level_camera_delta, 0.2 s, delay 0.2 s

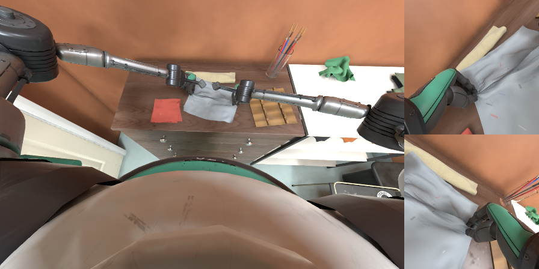R 157 553 402, -1 100 -1, 31 1 95, 0, tips 15 38 125, 21 54 126, 4 52 126, -12 47 122, -28 49 109. L -56 552 466, 0 100 0, -31 0 -95, 0, tips 14 -37 125, 21 -51 126, 4 -50 125, -13 -47 122, -28 -49 109. Base. Head 6 66. Camera 721, 0 92 38, 100 0 0

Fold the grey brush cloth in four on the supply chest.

R501479499499500500500t501514495i499492497m500496498r500500500l500500500 L499481499499500500500t501487496i499508498m500503499r500500500l500500500 B500500500
